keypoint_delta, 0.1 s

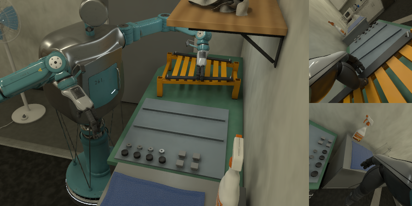R -238 590 741, 0 100 0, 69 0 -73, 96, tips 15 -12 123, 21 106 124, 4 106 125. L 239 718 1297, 1 100 -2, 8 2 100, 25, tips 15 -27 124, 24 -68 125, 5 -68 125. Base. Camera 852, 0 57 82, 100 1 0

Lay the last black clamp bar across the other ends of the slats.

R500500500i500500500 L500503501500499504499499495t500504500i500500500m500499500 B500500500
